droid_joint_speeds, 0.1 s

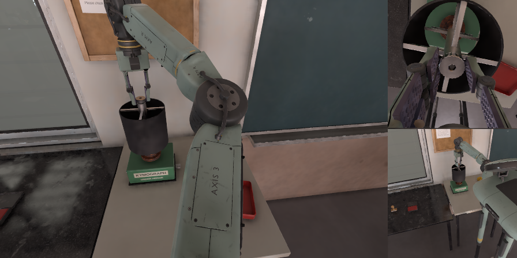R joints 34 113 -74 59 -78 115 -151, 813 -22 348, 0 0 -100, 2 -100 0, 33. Torso joints 609. Base. Camera 239 -26 614, 77 -24 -59, -30 -95 0

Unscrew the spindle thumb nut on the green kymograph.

[0.04, 0.07, -0.11, 0.05, 0.11, -0.09, 2.06, 0.63, 0.000, 0.000, 0.000, 0.00]
